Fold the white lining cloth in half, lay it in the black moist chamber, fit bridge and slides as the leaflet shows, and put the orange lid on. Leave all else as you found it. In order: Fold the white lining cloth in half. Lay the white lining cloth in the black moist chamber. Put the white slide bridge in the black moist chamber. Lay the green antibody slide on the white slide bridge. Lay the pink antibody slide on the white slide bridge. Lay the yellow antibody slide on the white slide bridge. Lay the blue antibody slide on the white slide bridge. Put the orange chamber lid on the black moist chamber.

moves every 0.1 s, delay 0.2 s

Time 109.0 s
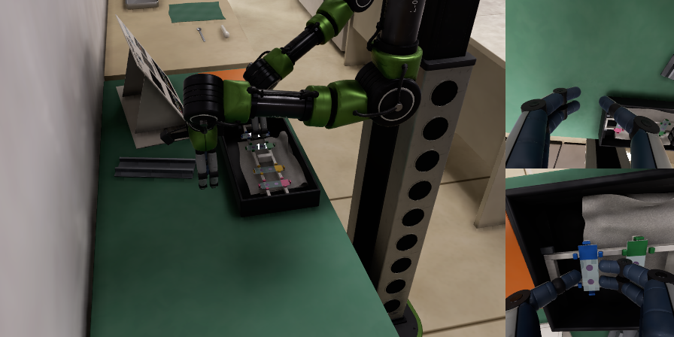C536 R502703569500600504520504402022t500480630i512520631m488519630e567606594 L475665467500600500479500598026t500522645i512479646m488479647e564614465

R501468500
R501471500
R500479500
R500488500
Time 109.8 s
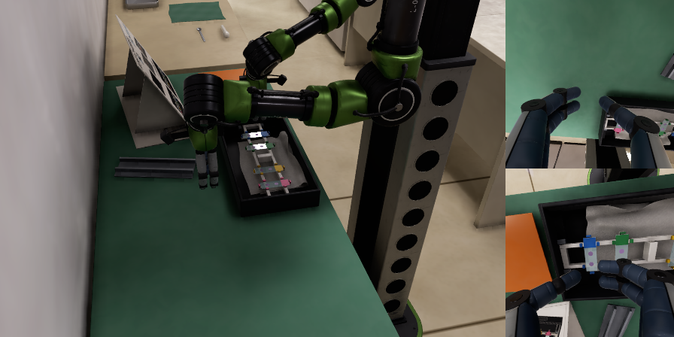C536 R502689569500600504520504402021t500480629i512519631m488519630e571604597 L475665467500600500479500598026t500522645i512479646m488479647e564614465

Rt500493506i500506506m500506506
Rt500476516i500523515m500523515
Rt500457517i500542517m500542517
Rt500457509i500546508m500546508
Rm500532501
Rt500485498i500516498m500516498
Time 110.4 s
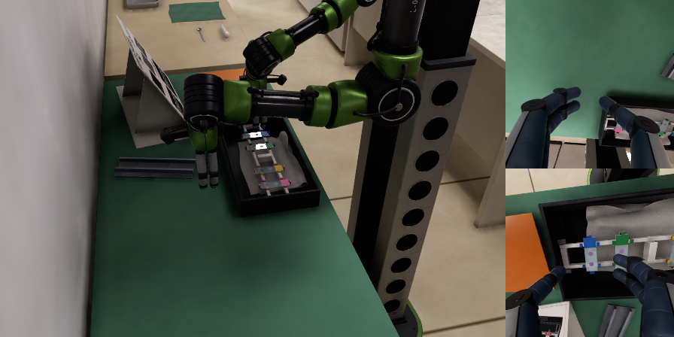C536 R502689569500600504520504402086t500447647i512551649m488550648e571604597 L475665467500600500479500598026t500522645i512479646m488479647e564614465

Ri500506499
hold
B499500500
B491500500
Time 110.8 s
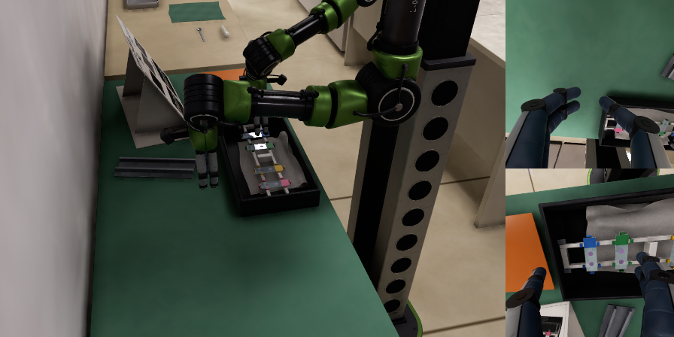C536 R502689569500600504520504402126t500425646i512574647m488574647e571604597 L475665467500600500479500598026t500522645i512479646m488479647e564614465

B477501500
B462501500
B450501499
B444502499
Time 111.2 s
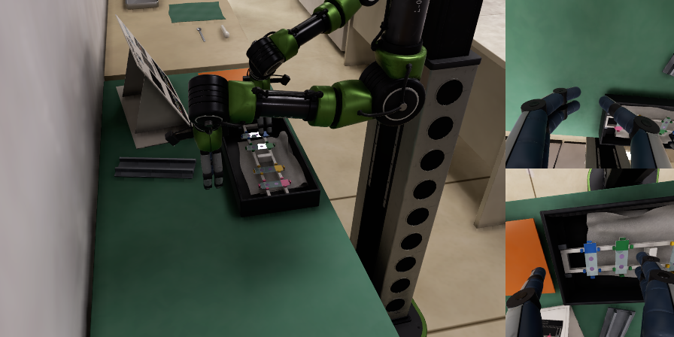C536 R507690570501600504520503402126t500425646i512574647m488574647e575604598 L480666468501600500479500598026t500522645i512479646m488479647e568614466

B444502499
B451502500
B463501500
B479501500
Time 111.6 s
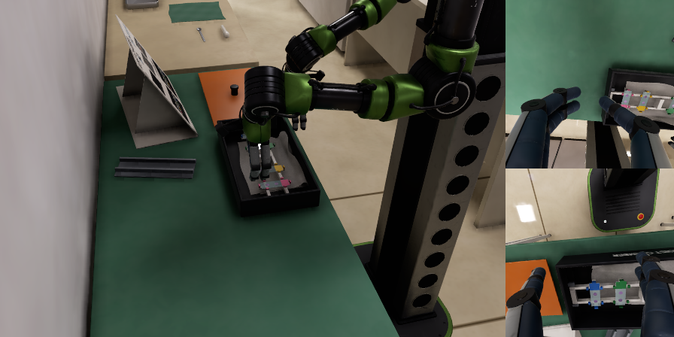C536 R532689575500600503520504402126t500425646i512574647m488574647e597603603 L505665474500600499480500598026t500522645i512479646m488479647e590614470

hold
hold
hold
hold
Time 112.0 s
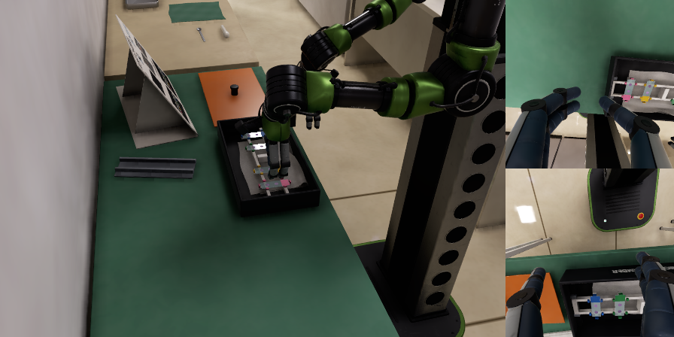C536 R539689576500600504520504402126t500425646i512574647m488574647e607604604 L511665475500600500480500598026t500522645i512479646m488479647e599614472

hold
hold
hold
hold
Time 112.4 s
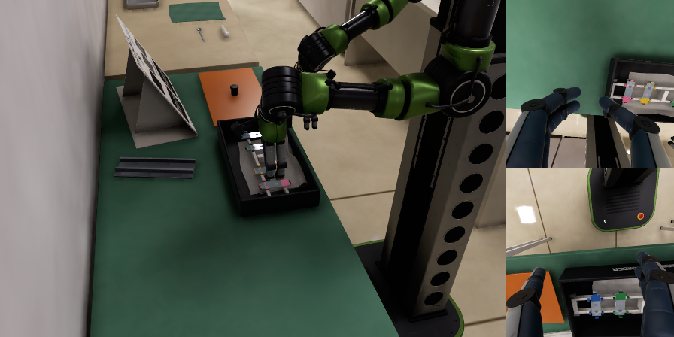C536 R538689576500600504520504402126t500425646i512574647m488574647e607604604 L511665475500600500480500598026t500522645i512479646m488479647e599614472

hold
hold
hold
hold
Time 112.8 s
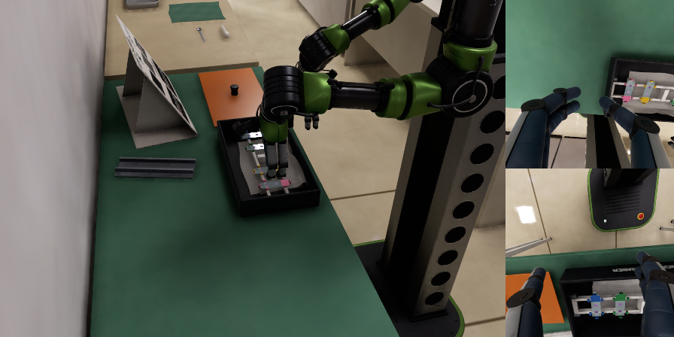C536 R538689576500600504520504402126t500425646i512574647m488574647e607604604 L511665475500600500480500598026t500522645i512479646m488479647e599614472

hold
R492500507t500507500i500492500m500492500 L507500508498500500500
R482500515499500500500t500512500i500488500m500488500 L513502516496500500500
R473500522i500489499m500489499 L520503524495500499500
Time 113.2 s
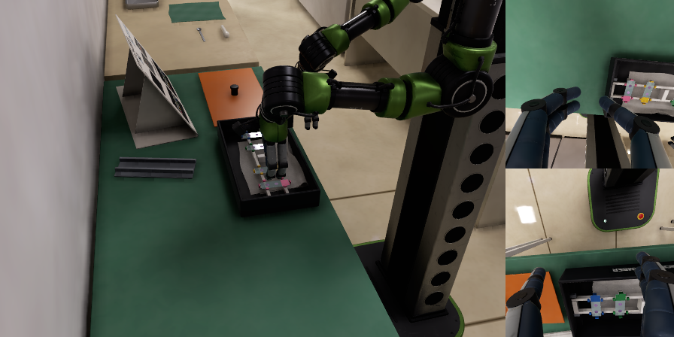C536 R538689576500600504520503402126t500425646i512574647m488574647e607604604 L511665475500600500480500598026t500522645i512479646m488479647e599614472

R470499526t500510499i500490499m500490499 L523504527494500499500
R469499527t500510500i500489500m500489500 L521503525495500499500
R468500528499499500500t500511499i500488500m500488500 L518503521495500499500
R467500528t500511500i500488500m500487500 L511502513
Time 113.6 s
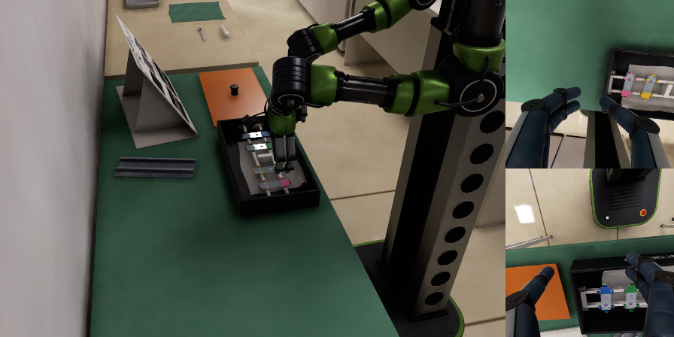C536 R529689583501600502520502402102t500440646i512558646m488558646e609605595 L517666482501600494480507598026t500522645i512479646m488479647e605614473

R467500529t500511500i500488500m500488500
R467500529500500501500t500512500i500488500m500488500
R467500529500500501500t500511500i500488500m500488500
R469500529499500501500t500512500i500489500m500489500
